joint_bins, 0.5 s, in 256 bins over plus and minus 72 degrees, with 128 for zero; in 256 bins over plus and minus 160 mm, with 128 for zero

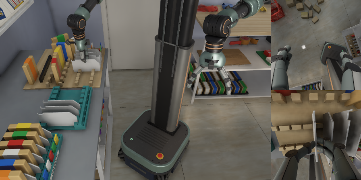R joints -33 30 101 24 -72 149, 203 -401 93, -9 -6 -99, -78 -61 11, 0, tips 0 -8 145, 12 8 146, -12 8 146. L joints -49 17 136 0 -79 116, 203 308 222, 16 16 -97, 21 -97 -12, 126, tips 0 75 145, 12 -74 147, -12 -74 147. Torso joints 935. Base. Camera 881 442 741, -62 -44 -65, -58 82 0

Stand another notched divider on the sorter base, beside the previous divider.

125 135 139 132 121 135 0 128 128 128 128 128 128 128 128 128 128 128 128 128 128 128 255 128 128 128 128 128 128 128 128 128 128 128 128 128
